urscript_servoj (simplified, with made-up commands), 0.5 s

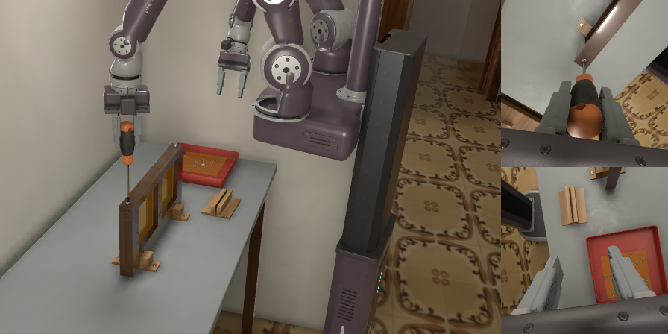R joints 27 40 17 101 30 41 25, 387 -271 313, -8 41 -91, 98 19 0, 57. L joints 22 15 31 106 0 28 106, 373 317 373, 0 0 -100, -78 -62 0, 33. Torso joints 937. Base. Camera -326 1354 928, 32 -84 -44, -92 -39 8
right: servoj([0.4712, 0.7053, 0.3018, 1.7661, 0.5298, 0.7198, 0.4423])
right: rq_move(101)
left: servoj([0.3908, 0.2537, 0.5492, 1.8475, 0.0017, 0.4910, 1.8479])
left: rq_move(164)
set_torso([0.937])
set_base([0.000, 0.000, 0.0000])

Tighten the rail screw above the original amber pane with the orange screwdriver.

right: servoj([0.4699, 0.7063, 0.3013, 1.7649, 0.5294, 0.7203, 0.4443])
left: servoj([0.3924, 0.2624, 0.5605, 1.8435, 0.0071, 0.4680, 1.4738])
left: rq_move(255)
set_base([0.000, 0.000, -0.0001])
